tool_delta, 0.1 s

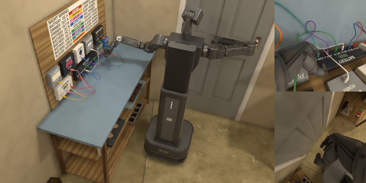R 713 1177 2016, -47 71 53, 81 58 -7, 12, tips 14 22 91, 14 56 92, 5 37 63, -8 34 56, -18 33 50. L -288 1188 1985, -91 3 -41, -6 -100 5, 20, tips 14 -17 90, 14 -62 91, 6 -36 63, -8 -34 55, -18 -33 50. Base. Camera 2120, 2 64 77, 100 -3 0

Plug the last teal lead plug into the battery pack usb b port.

R500500500500500500499t500500500i500500500m500500499r500500500l499500500 L515518487500501500501t500500500i500500500m500500500r500500499l500500499 B500500500
